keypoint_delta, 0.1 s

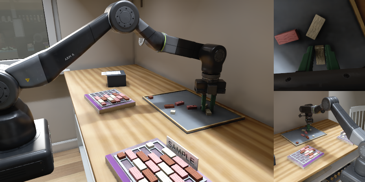R 286 346 770, 0 100 0, 100 0 -10, 22. Base. Camera 370, -1 32 95, 100 2 0

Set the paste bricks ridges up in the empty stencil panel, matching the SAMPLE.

R500500499523500499479500503 B500500500
